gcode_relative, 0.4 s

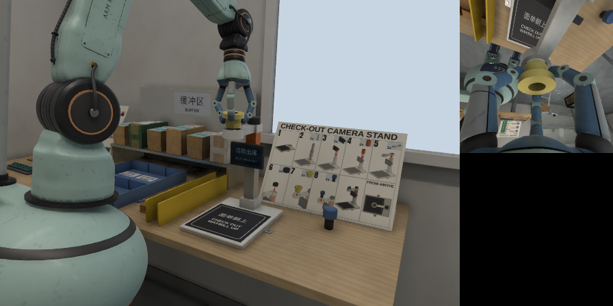R 337 -129 313, -23 -13 -96, -11 -98 16, 46, tips 0 -31 146, 27 15 146, -27 16 146. Base. Camera -420 -565 420, 84 49 -23, 51 -86 3

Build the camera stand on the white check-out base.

G91 G1 X0.0 Y0.0 Z0.0 A0.0 B0.0 C0.0 S45.2
M100 (thumb) 0.0 -1.2 0.2
M100 (index) 0.8 1.8 0.3
M100 (middle) -1.3 0.2 0.4
